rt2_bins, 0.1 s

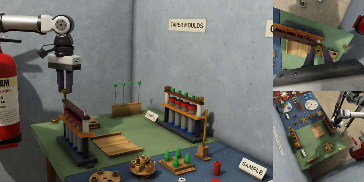R 614 1 994, 0 0 -100, 3 100 0, 27. Base. Camera -181 -710 1237, 86 46 -23, 48 -88 3

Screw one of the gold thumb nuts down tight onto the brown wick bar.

0 128 128 126 128 128 128 214 128 128 128
